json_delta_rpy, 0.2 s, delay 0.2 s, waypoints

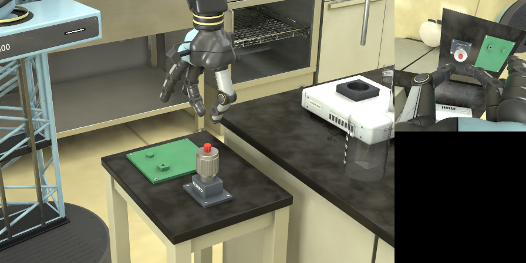R 747 124 197, 1 -1 -100, -100 1 -1, 20, tips 0 -22 175, 30 108 169, 0 21 178, -30 109 169. Camera 1684 -683 763, -69 57 -45, 64 77 -1

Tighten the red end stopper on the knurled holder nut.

{"arm": {"position": {"x": -0.2, "y": -0.1, "z": 28.9}, "rotation": {"roll": 0.2, "pitch": 0.1, "yaw": 0.2}, "grip": 0.33, "thumb": {"thumb_x": 0.0, "thumb_y": -15.3, "thumb_z": 0.3}, "index": {"index_x": 0.0, "index_y": 15.3, "index_z": -11.6}, "middle": {"middle_x": 0.0, "middle_y": 13.7, "middle_z": 0.0}, "ring": {"ring_x": 0.0, "ring_y": 14.7, "ring_z": -11.4}}}
